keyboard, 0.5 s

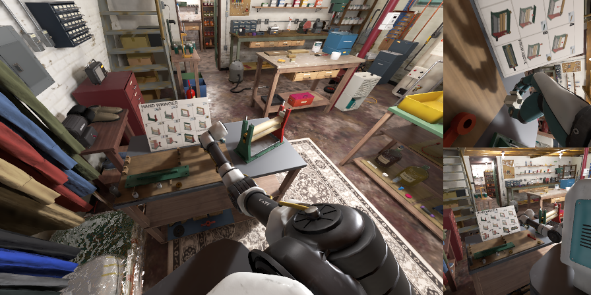R 6 606 666, 42 87 27, -54 -1 84, 30, tips 15 24 124, 24 69 125, 6 69 125, -10 40 60, -21 40 54. Base. Head -35 43. Camera 674, 1 71 70, 100 -1 0

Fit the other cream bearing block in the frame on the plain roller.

> r18 x15 ring -1 2 -2 little 0 1 -2
